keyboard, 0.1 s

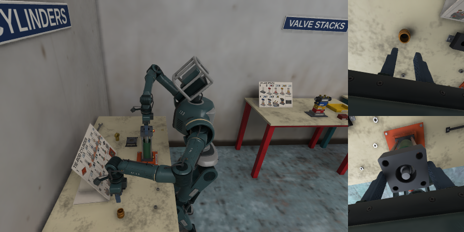R -145 702 1079, 0 100 -1, -12 1 99, 80. L -229 826 650, 1 100 1, -10 -1 99, 33. Base. Camera 967, 2 48 88, 100 -5 0

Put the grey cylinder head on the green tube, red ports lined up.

R> f3 x10
